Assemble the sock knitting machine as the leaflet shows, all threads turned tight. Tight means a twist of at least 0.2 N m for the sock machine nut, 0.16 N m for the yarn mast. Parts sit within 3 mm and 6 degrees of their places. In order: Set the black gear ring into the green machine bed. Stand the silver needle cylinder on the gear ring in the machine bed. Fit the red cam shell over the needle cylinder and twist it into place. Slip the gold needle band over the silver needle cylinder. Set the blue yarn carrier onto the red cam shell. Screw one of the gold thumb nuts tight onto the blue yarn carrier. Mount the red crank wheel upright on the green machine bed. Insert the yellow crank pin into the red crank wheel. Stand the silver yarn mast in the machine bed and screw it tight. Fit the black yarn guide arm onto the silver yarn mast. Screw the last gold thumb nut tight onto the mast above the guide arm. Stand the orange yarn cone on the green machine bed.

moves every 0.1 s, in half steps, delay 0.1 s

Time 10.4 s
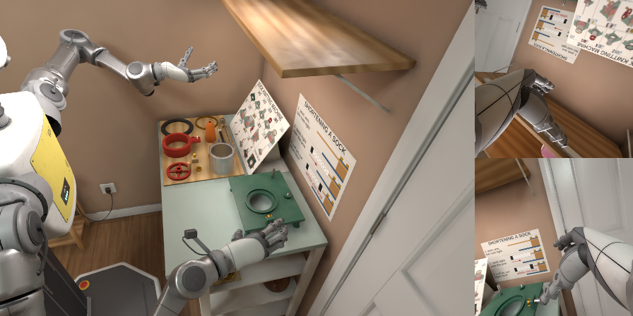C541 R521658359534547582590458487104t509490633i525612635m506613635r489613631e434671251 L472604503565465567424477561104t509510633i525388635m507387635r489387631e345605526

L502498508450506484500
L498500508449506485500
L496506509449506485500
L497502511449506485500
L498502513449506485500e492522502
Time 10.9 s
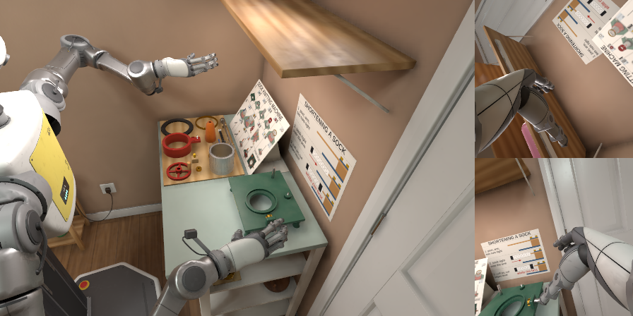C541 R521658359534547582590458487104t509490633i525612635m506613635r489613631e433671252 L472606506566489574428517567104t509510633i525388635m507387635r489387631e345609527

L498502513449506485500e496522500
L497502511450506484500e497528499
L495500512450506484500
L495504512450506484500
L496504514449506485500
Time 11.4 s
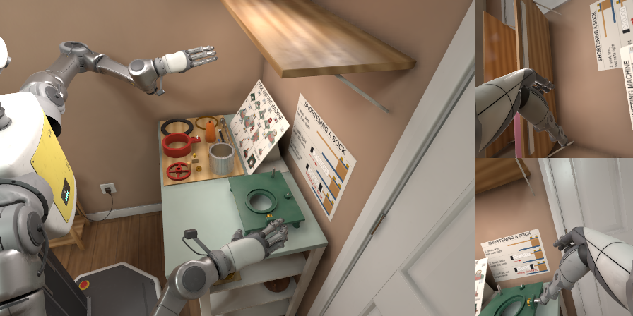C541 R521658359534547582590458487104t509490633i525612635m506613635r489613631e434672251 L472607509569511571435552556104t509510633i525388635m506387635r489387631e342615526

L496504514449506485500
L496504514450506484500e499544494
L494506514450504484500
L491508516449504482500
L488510520451506481500
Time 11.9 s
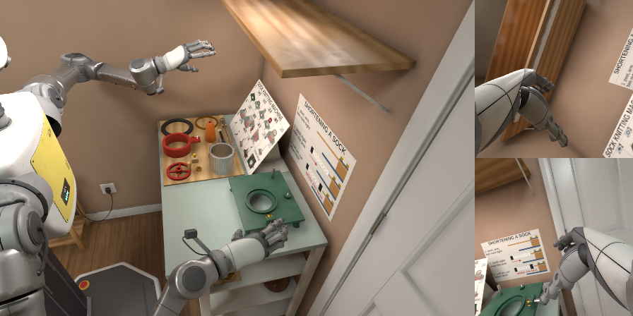C541 R521658359534547582590458487104t509490633i525612635m506613635r489613631e434671251 L472610513576533555447582524104t509510633i525388635m506387635r489387631e340626525

L485512522451506481500
L482514521450504479500e489580476
L479518520450504479500e491584471
L480518522452504478500e494584467
L481518524452504478500e496582463
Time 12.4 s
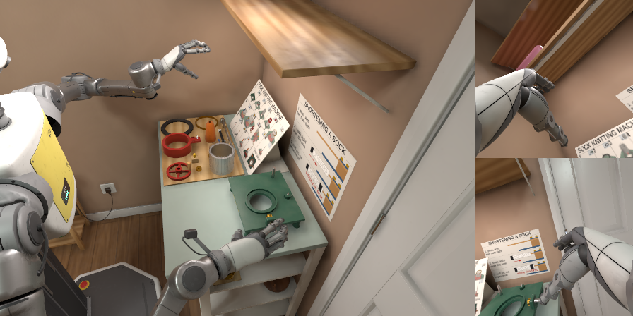C541 R521658359534547582590458487104t509490633i525612635m506613635r489613631e434671251 L468614518585539535463592487104t509510633i525388635m507387635r489387631e337645519

L480518522452502478500e500578462
L480520522450502479500
L480520522450504479500
L480520522452504478500
L480520522452504478500
